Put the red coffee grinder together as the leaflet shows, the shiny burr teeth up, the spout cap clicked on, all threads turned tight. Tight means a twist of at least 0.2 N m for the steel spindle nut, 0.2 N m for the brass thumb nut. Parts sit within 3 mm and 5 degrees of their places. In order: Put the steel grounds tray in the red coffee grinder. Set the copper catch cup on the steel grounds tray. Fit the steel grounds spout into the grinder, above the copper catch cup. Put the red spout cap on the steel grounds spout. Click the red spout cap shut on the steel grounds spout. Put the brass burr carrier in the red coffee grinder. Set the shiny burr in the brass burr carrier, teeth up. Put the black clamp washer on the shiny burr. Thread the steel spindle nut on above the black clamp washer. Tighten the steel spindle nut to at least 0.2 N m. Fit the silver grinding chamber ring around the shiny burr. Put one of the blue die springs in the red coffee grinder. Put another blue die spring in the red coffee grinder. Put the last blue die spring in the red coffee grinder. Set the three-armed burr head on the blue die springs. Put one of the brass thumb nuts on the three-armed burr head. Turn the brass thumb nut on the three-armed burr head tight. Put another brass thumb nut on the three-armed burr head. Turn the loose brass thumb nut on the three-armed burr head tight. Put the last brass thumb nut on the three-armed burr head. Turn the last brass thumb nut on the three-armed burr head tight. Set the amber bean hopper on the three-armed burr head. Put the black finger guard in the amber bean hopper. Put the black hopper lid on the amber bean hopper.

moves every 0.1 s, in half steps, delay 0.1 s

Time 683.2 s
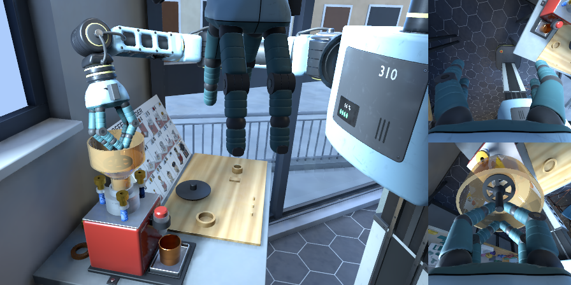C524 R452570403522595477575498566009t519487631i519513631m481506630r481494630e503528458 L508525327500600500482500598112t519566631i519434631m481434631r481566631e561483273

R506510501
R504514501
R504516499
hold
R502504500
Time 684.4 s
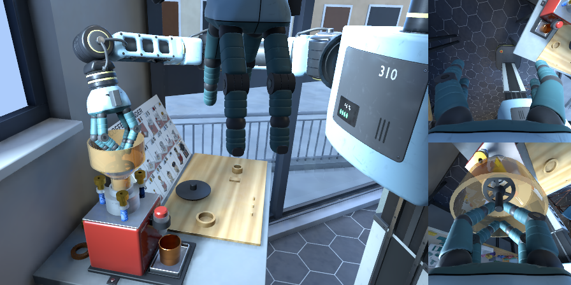C524 R452573403522595477575498566010t519486631i519513632m481507631r481493631e504529458 L508525327500600500482500598112t519566631i519434631m481434631r481566631e561483273

Rt500495500i500505500m500505500r500495500
Rt500495500m500508500r500492500
Rt500499499i500502499m500507500r500493500
Rt500501500
Rm500503501
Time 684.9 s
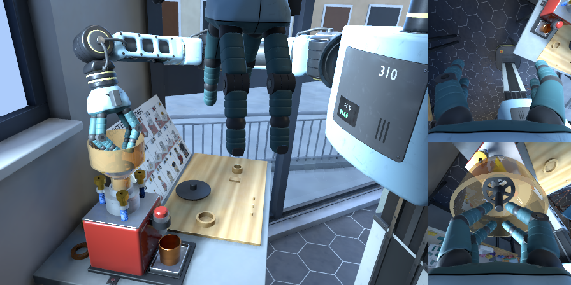C524 R452573403522595477575498566020t519481631i519517631m481514631r481486631e504529458 L508525327500600500482500598112t519566631i519434631m481434631r481566631e561483273

Rr500498500
Rm500501500
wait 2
R504472501
R502446502t500494500i500506500m500507500r500494500
R502426508t500491499i500509500m500509500r500491500
R502428522t500493499m500508500
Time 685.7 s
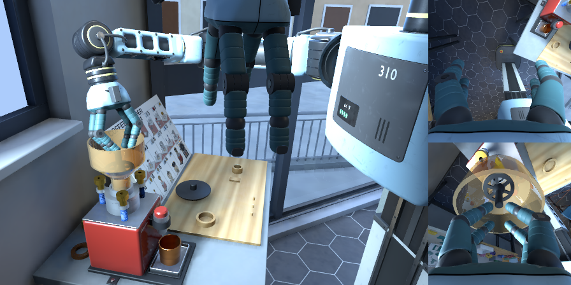C524 R452570403522595477575499566021t519481631i519518631m481518631r481482631e503527458 L508525327500600500482500598112t519566631i519434631m481434631r481566631e561483273

R499446557t500496500
R496472595
R500494624
R509508637
R527518635502500502500
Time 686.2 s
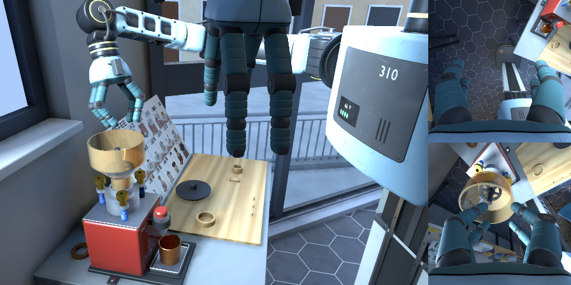C524 R451560416522595477575499566036t519474631i519526631m481526631r481474631e506524464 L508525326500600500482500598112t519566631i519434631m481434631r481566631e561484273

R547524627505502503500
R566528619507502505500
R579530613507502505500
R588532605507502505500
R593536598507502505500
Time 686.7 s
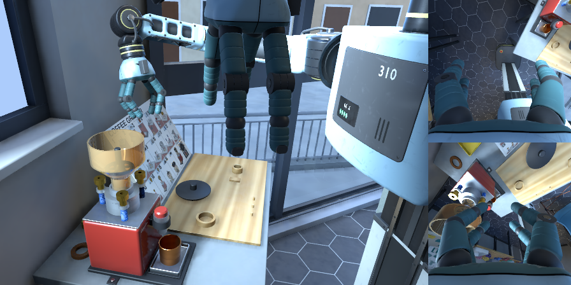C524 R458565441519596479576499565036t519474631i519526631m481526631r481474631e519526484 L508525327500600500482500598112t519566631i519434631m481434631r481566631e561484273

R593548592507500505500
R590562586507500505500
R582580576507502505500
R572596565507502505500
R559610552507502505500
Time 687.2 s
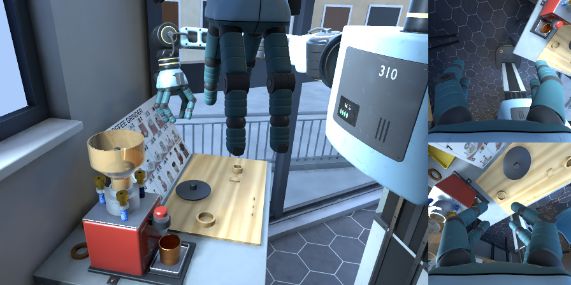C524 R478577464514598484577500564036t519474631i519526631m481526631r481474631e542527499 L508525327500600500482500598112t519566631i519434631m481434631r481566631e561484273

R549620541507502507500
R539628533507502507500
R534632526507502507500
R526634517507502507500
R519634513507502507500
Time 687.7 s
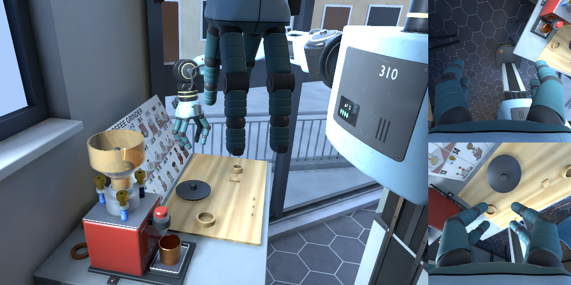C524 R487603473510599488578500563037t519474631i519526631m481526631r481474631e552527503 L508525327500600500482500598112t519566631i519434631m481434631r481566631e561484273

R514634507
R509628504503500506500
R506606501
R504580499e465524487
R502548500
